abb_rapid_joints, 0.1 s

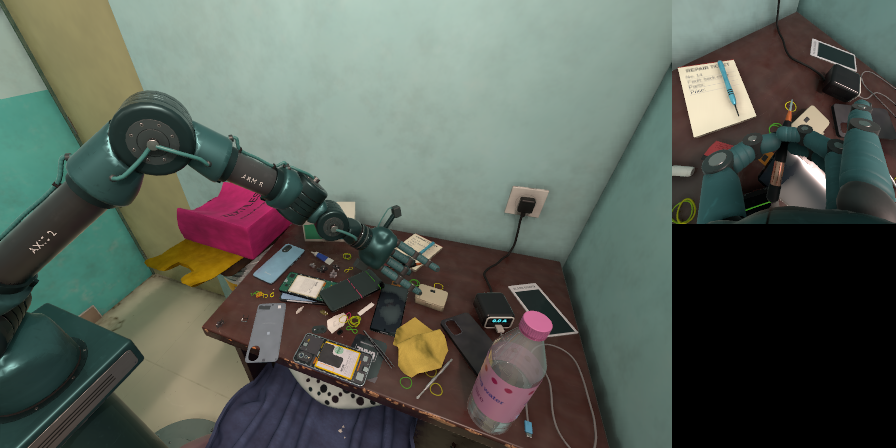R joints 45 51 87 13 -7 84, 550 -641 81, 36 -68 -64, -74 -63 25, 1, tips 0 -13 129, 35 84 143, 12 0 129, -12 12 132, -35 78 145. Camera -33 -712 621, 74 34 -58, 38 -92 -5
MoveAbsJ [45.3,51.5,86.8,12.9,-6.9,83.8], vmax, fine, tool0;
g_MoveTo 0.7;
Set_thumb [0.0,-13.2,129.1];
Set_index [34.5,84.1,143.0];
Set_middle [11.5,-0.3,128.5];
Set_ring [-11.5,11.7,132.0];
Set_little [-34.5,78.2,145.0];

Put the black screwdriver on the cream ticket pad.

MoveAbsJ [46.6,52.9,83.2,4.3,-6.2,75.9], vmax, fine, tool0;
g_MoveTo 0.0;
Set_thumb [0.0,-7.6,126.0];
Set_index [34.5,89.6,139.2];
Set_middle [11.5,-0.8,128.4];
Set_ring [-11.5,4.4,128.7];
Set_little [-34.5,78.7,144.7];
